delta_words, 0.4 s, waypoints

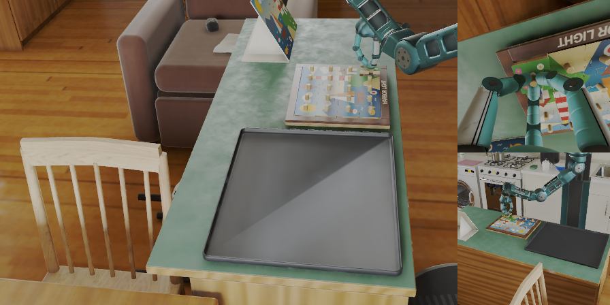R 363 822 1608, 0 100 0, -82 0 -57, 7, tips 0 -12 152, 11 6 151, -10 6 152. Base. Camera 879, -4 57 82, 100 7 0

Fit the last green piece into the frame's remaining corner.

R left 1 down 8 ccw 1 close 7t500507497i492493495m509495495 B500500500
